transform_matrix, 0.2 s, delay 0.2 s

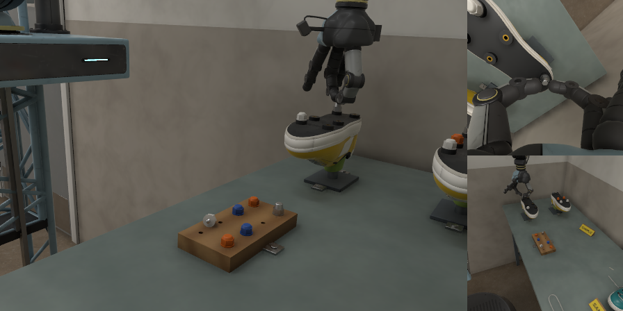R 557 439 964, 0 0 -100, -64 77 0, 10, tips 0 -18 158, 30 124 157, 0 15 160, -30 122 159. Camera 819 -349 1083, -52 80 -30, 83 55 6
matrix: -0.767 -0.642 -0.002 0.557 -0.642 0.767 0.004 0.439 -0.001 0.005 -1.000 0.964; gripper: 0.010; thumb: 0.000 -0.018 0.158; index: 0.030 0.124 0.157; middle: 0.000 0.015 0.160; ring: -0.030 0.122 0.159

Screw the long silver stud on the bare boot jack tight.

matrix: -0.126 -0.992 -0.004 0.557 -0.992 0.126 0.009 0.439 -0.009 0.006 -1.000 0.960; gripper: 0.011; thumb: 0.000 -0.019 0.158; index: 0.030 0.124 0.158; middle: 0.000 0.016 0.161; ring: -0.030 0.126 0.156
